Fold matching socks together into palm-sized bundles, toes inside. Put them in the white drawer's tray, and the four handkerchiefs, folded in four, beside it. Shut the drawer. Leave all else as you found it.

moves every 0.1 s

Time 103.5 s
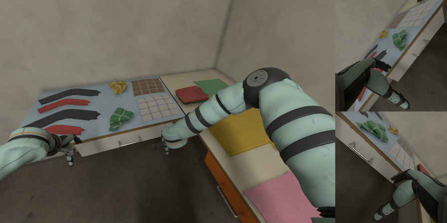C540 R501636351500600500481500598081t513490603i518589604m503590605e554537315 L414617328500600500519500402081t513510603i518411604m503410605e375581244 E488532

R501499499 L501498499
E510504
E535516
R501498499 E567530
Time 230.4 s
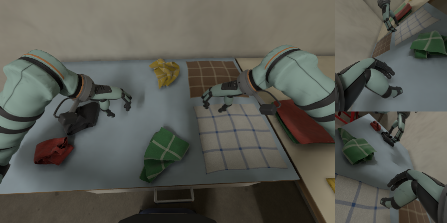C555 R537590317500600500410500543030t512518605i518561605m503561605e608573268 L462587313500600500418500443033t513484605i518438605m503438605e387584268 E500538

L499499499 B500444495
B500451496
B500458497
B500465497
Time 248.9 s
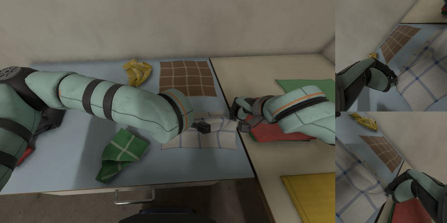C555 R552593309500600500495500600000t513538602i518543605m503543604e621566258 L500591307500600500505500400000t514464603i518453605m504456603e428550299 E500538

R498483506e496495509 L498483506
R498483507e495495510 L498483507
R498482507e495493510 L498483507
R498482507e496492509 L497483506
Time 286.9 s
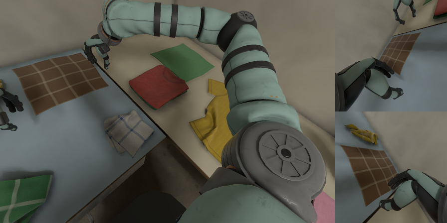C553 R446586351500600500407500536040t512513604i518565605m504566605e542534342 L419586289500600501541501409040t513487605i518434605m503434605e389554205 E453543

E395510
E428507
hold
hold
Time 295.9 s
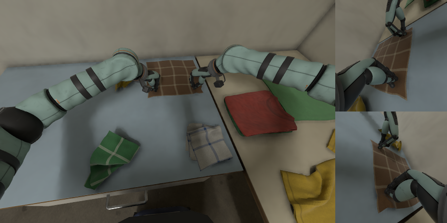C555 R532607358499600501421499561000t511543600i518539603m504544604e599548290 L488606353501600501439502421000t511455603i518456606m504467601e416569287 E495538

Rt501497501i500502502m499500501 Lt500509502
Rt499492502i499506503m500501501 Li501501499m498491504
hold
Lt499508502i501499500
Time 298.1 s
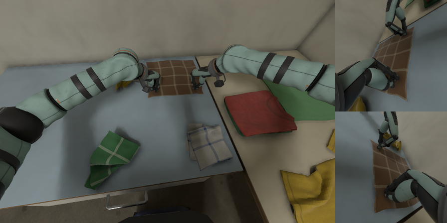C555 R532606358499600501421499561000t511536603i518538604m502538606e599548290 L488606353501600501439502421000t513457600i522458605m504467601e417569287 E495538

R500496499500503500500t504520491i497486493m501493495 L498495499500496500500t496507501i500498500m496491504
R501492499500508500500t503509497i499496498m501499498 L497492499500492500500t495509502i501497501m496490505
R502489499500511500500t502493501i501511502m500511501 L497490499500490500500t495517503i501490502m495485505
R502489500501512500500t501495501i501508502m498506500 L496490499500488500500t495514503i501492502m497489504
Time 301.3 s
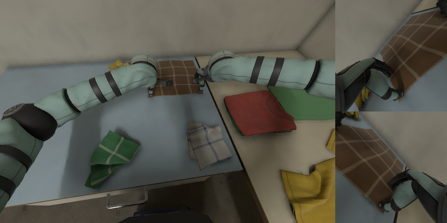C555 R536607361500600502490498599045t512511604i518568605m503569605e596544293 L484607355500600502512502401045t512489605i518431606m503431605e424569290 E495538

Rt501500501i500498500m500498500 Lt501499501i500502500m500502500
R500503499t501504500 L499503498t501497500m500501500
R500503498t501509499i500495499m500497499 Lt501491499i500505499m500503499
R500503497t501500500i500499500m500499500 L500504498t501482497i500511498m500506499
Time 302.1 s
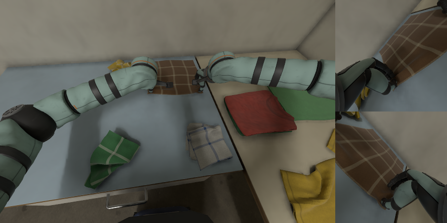C555 R536607359500600502490498599031t512518603i518560605m503562605e597543292 L484608353500600503512503401003t514463599i517450602m503444603e423570289 E495538

R501502497t502512498i500493499m500496499 L500500496t499506503
R500502497t503524494i500484496m500491498 L500500496t499507503m500501501
R500502497t503530490i499479494m500489497 L500501497t499505502m500502501
R500501497t503524490i499483494m500489497 L500501497t499504502i501498501m500501501
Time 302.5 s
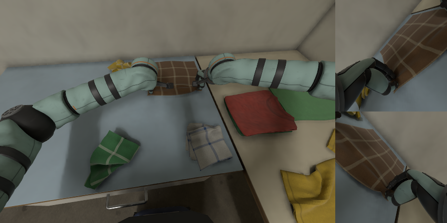C555 R536608358500600503490497599002t514537600i517549602m503554603e598544292 L484607352499600503511503401009t513469602i517448604m503445604e423570289 E495538

R500500496t501514494i499489496m500492498 L500501496t499507502i501497501m500499501
Rt501512495i500489497m500495500 L500501496t499504502
R500500497i500488496m500496500 L500502496t500498500i500502500m500501500
R500500496m500495500 L500502496t501489497i499508498m500505499
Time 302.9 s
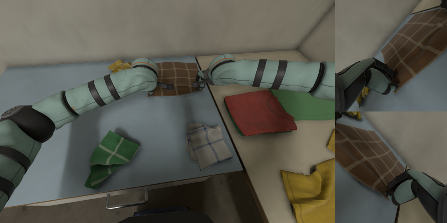C555 R536608357500600503490497599000t514537600i517549603m503550603e598544291 L485607351500600503511503401010t513469603i518447605m503445605e423570289 E495538

R500501496i500487496 Lt502481492i499514495m500508497
R500501497t501513495m501495499 L499502497t503476488i499517493m501510497
R500501497t502515493i500486494m501494498 L499501496i500514494m501508497
R500501497t502520490i499483492m501492497 Lt503479489i500515494
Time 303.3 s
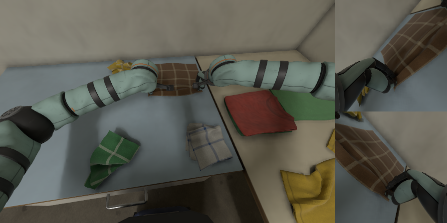C555 R536607356500600503490497599000t515536601i518548604m504549604e599543291 L484608350499600503512503401000t513462601i518452603m504453602e422570288 E495538

R500502496t502521489i498482492 L500501497t503479488m500507497
R501502496m500492497 L501501496t503479489i498516493m500505499
R501502497t503522488i500481491m500492497
R500502497i498481491 L500501498t503480489i496516493m500505499
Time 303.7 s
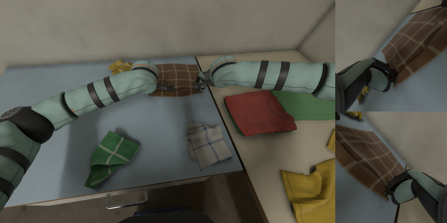C555 R537607356500600503490497599000t515536602i519548604m504547604e599543291 L485608350499600503512503401000t513460601i521453603m504454603e422571288 E495538

Rt502523487i497481491m500492496 L500501498t503479488m500506498
Li496517493
Li498518492m500506498
Ri499480490 Lt505478487m500507497
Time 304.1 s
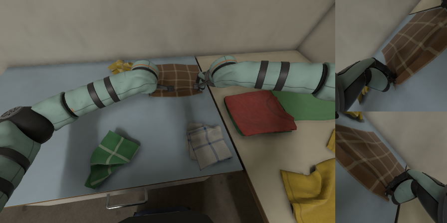C555 R537607355499600503490497599000t514536602i518548605m503547603e599543291 L485607349500600503511503401000t511460601i517454604m503454603e422571288 E495538

Rt503524487 Li500518491
R501500499 L499500499
R501497499 L499497499t505477487i499519491
R500491499i500479490m501492497 L498490499
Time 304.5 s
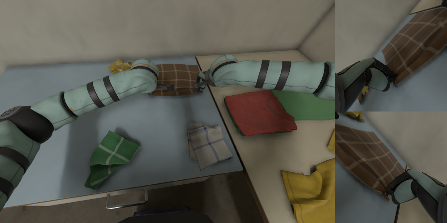C555 R537607355500600503490497599000t514537602i516548605m503546603e599543290 L485607349500600503512503401000t512460601i518454604m503455603e422570288 E495538

R500484499 L498483498m501507497e498489502
R499479498 L498478496m501507496
R499477497t503525486m500492496 L497476496t505477486i497520490
R499477497i499479490 L497476496m501507497
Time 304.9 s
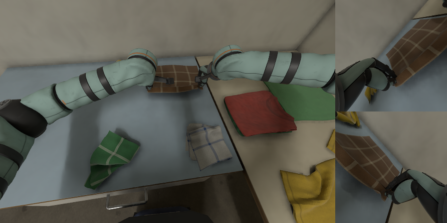C555 R536598355500600503490497599000t514537602i517548605m503546604e600539290 L484598348500600503512503401000t512460602i519454605m503455603e420566289 E495538

R498477497m500491496 L497476496
R498475496 L496474494
R497473493i498478489 L495472492t505476486
R496472490m502492496 L495470490
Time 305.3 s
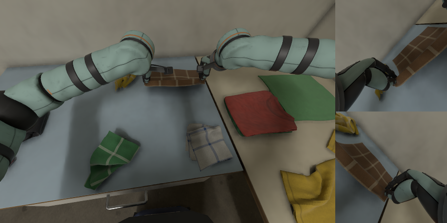C555 R535588353500600503490497599000t515536602i518548605m502544604e601534288 L482586346500600503511503401000t512460602i519454605m503456604e419560290 E495538

R496471489t503526485 L495469488
R496471488e499484497 L495469487m501508496
R496472488e498483497 L494471487i497521489
R496472487 L494471486t505476485
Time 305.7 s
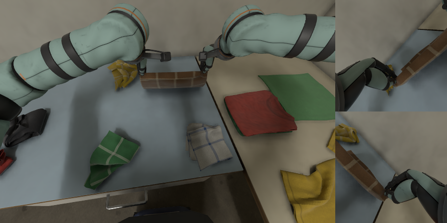C555 R533575348499600503490497599000t515536602i519548605m504544604e601526286 L480573340500600503511503401000t512460602i519454605m503456604e416552290 E495538

R496472486 L494471485
R495473483499499500500 L494471483499499500500
R494472481499498500500 L493470482
R495473481 L493472481
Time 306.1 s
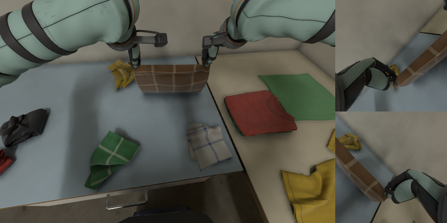C555 R531563341499600503488497599000t515536602i519548605m504544604e602520283 L478561333500600503512503401000t512460602i519454605m503456604e412541289 E495538

R495476480500499499500 L494475479500499500500
R496482479 L495481479
R497489479500499500500 L496488479
R497494479 L496493478
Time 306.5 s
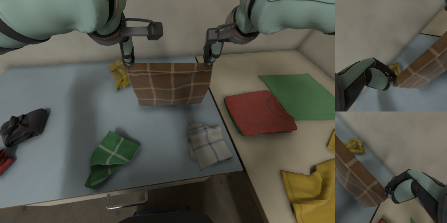C555 R530557332500600503487497599000t515536602i519548605m504544604e603516280 L476554325500600504513503401000t512460602i519454605m503456604e409531286 E495538

R498496477 L497495477
R498497475 L498497476e495491495
R499498476 L498498476e496494496
R499499479 L498498479
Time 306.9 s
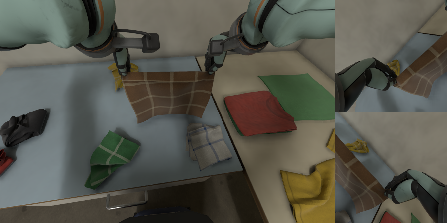C555 R529557322500600503487497599000t515536602i519548605m504544604e605513278 L475554315500600504513504401000t512460602i519454605m503456604e406527284 E495538

R499499485 L498499485
R500499491 L499499491
R500499496
hold
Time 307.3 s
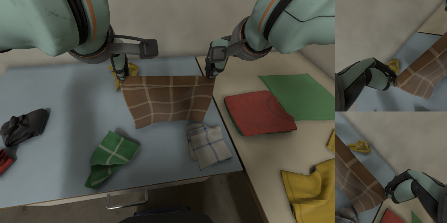C555 R528557319500600503487497599000t515536602i519548605m504544604e605512277 L475554312500600503513503401000t512460602i519454605m503456604e405524283 E495538

L499499499
hold
hold
R500499503 L499499503
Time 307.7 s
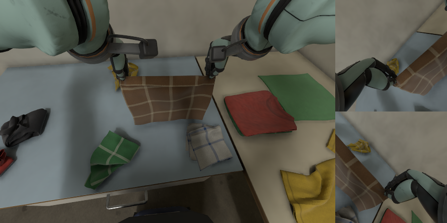C555 R528557319500600503487497599000t515536602i519548605m504544604e605512277 L475554312500600503513503401000t512460602i519454605m503456604e405524283 E495538

R499499508 L498500508
R498500514 L497501514
R497501519 L497502519
R497501520500500500500 L496503520
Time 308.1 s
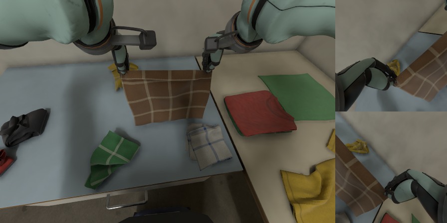C555 R527557326500600502487498599000t515536602i519548605m504544604e603514279 L474554319500600502513502401000t512460602i519454605m503456604e405527284 E495538

R498501520 L496503520e503519506
R498503519 L497505519e504521506
R498507518 L497508517e504520505
R497510517 L497510517e503520504
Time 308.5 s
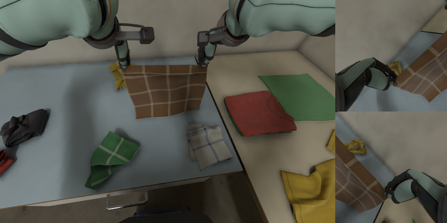C555 R526560335500600502487498599000t515536602i519548605m504544604e600516283 L473558327500600502513502401000t512460602i519454605m503456604e406534286 E495538

R498513517 L497514517e504524505
R498515517i497478489 L497515516
R498516516 L497515516
R498515514 L497515515
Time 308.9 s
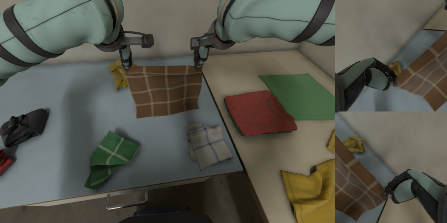C555 R525566342500600502487498599000t515536602i519548605m504544604e598520286 L472564335500600502513502401000t512460602i519454605m503456604e407542287 E495538

R498516514 L497516514
R498517513 L497517513
R499517513 L497517513
R499516512 L497516512
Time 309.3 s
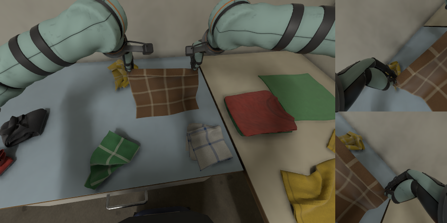C555 R524574348500600502487498599000t515536602i518548605m504544604e595525290 L471571341500600502513502401000t512460602i519454605m503456604e408549287 E495538

R499516511 L498516511
R499515511 L498516510
R499514510 L498515509
R499512508 L498512508
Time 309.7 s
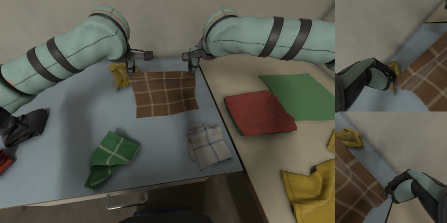C555 R524581353500600502487498599000t515536602i518548605m504544604e593529292 L471578346500600503513503401000t512460602i519454605m503456604e410555287 E495538

R499509506 L498508506
L498504502
hold
hold
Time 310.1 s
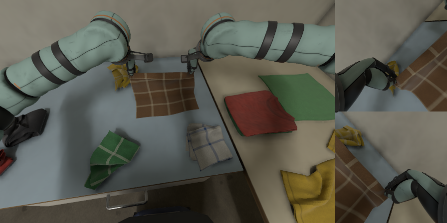C555 R523582354500600502487498599000t515536602i518548605m504544604e592531293 L470580347500600503513503401000t512460602i519454605m503456604e410557287 E495538

R501500499
L500500499
R501503499 L501504497
R502505498 L501507495
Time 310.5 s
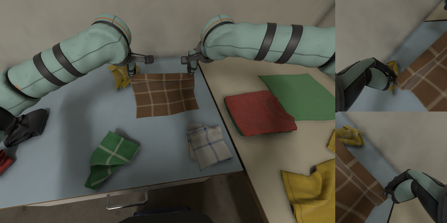C555 R524584354500600503487497599000t515536602i518548605m504544604e593531293 L471581346500600503513503401000t512460602i519454605m503456604e410557287 E495538

R503508497 L502510492
R503509495 L502512490
R503509493 L502512489
R503509491 L502510487
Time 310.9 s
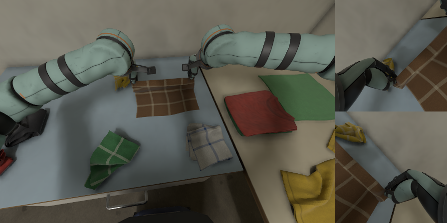C555 R525588352500600503487497599000t515536602i518548605m504544604e594533292 L472587342500600503513503401000t512460602i519454605m503456604e409560286 E495538

R503509488e504502498 L502510485
R503509486 L502511484
R503508485 L502510484
R503508485 L502510484
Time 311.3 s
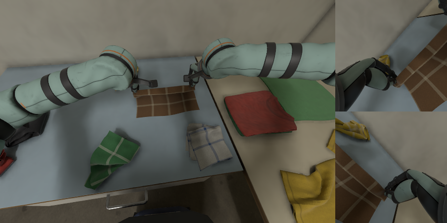C555 R526592346500600503487497599000t515536602i518548605m504544604e596534291 L473591336500600503513503401000t512459602i519454605m503456604e407563285 E495538

R503508486 L502510485
R503508487 L502509486
R503508487 L502509486
R503508487 L502510485e500511497
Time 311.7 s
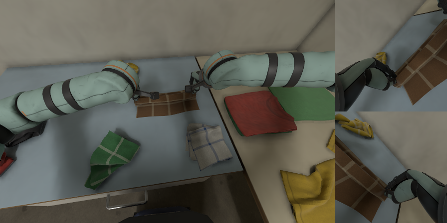C555 R527596341500600503487497599000t515536602i518548605m504544604e599535290 L474596330500600503513503401000t512459602i519454605m503456604e406565284 E495538

R503507487 L502509486
R502506489 L501507488
R501504491 L500505491
R501502494 L500503494
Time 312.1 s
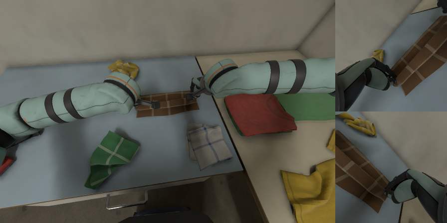C555 R527598337499600503487497599000t515536602i518548605m504544604e600537289 L474599326500600503513503401000t512459602i519454605m503456604e406568283 E495538

hold
R501500499 L500500498
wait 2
R501499499
R502500498 L500500498
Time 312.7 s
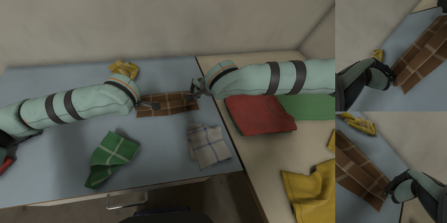C555 R528599336500600503487497599000t515536602i518548605m504544604e600537289 L475599325500600503513503401000t512459602i519454605m503456604e406568283 E495538

R502501496 L501502496
R503503495 L502504495
R504505493 L502505494
R504506493 L502506494
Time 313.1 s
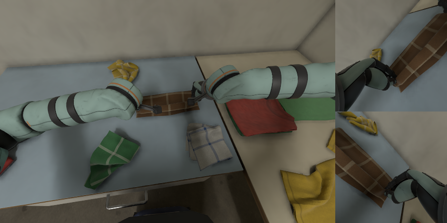C555 R529601334500600503487497599000t515536602i518548605m504544604e601538288 L476601324500600503513503401000t512459602i519454605m503456604e406569282 E495538

R503506495 L502506494
R502507497 L500506496
R501507498 L499507499
R500506500 L499507500
